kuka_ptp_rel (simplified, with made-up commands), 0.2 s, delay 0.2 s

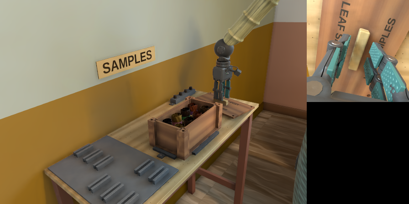R joints 151 31 -7 112 -38 -40 20, 642 -463 51, -1 0 -100, 18 98 0, 36. Torso joints 505. Camera 125 539 507, 65 -65 -40, -73 -68 -6

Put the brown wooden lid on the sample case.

PTP_REL {A1 -0.23, A2 0.02, A3 -0.02, A4 -0.09, A5 -0.01, A6 0.15, A7 -0.05}
